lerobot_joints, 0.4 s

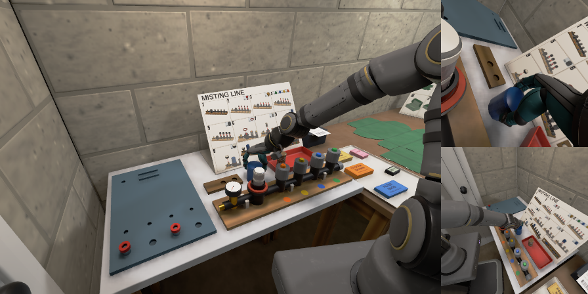R joints -146 -28 -130 119 2 11 -39, 472 152 867, 0 0 -100, 72 69 0, 47, tips 12 10 105, 20 70 106, 6 70 105. Torso joints 505. Camera -81 320 1283, 86 -8 -50, -11 -99 -3
{"j1.pos": -146.3, "j2.pos": -28.0, "j3.pos": -129.9, "j4.pos": 118.9, "j5.pos": 1.6, "j6.pos": 11.1, "j7.pos": -38.5, "grip.pos": 58, "thumb_x.pos": 12.4, "thumb_y.pos": 10.3, "thumb_z.pos": 104.6, "index_x.pos": 20.0, "index_y.pos": 69.8, "index_z.pos": 105.5, "middle_x.pos": 5.6, "middle_y.pos": 70.0, "middle_z.pos": 105.2, "t1.pos": 505.3}

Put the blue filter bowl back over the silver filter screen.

{"j1.pos": -141.8, "j2.pos": -25.4, "j3.pos": -125.0, "j4.pos": 118.3, "j5.pos": 2.9, "j6.pos": 15.3, "j7.pos": -39.6, "grip.pos": 39, "thumb_x.pos": 14.4, "thumb_y.pos": 31.3, "thumb_z.pos": 100.6, "index_x.pos": 19.0, "index_y.pos": 58.8, "index_z.pos": 104.5, "middle_x.pos": 4.6, "middle_y.pos": 58.0, "middle_z.pos": 103.2, "t1.pos": 505.3}
